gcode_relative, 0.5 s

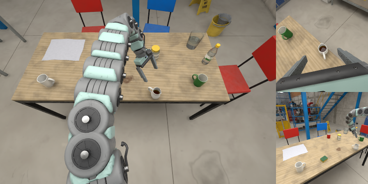R 678 191 1023, -3 -50 -86, -100 5 0, 110. Base. Camera 271 32 1663, 36 22 -91, 53 -85 0

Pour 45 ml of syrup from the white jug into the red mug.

G91 G1 X0.2 Y-0.1 Z-48.9
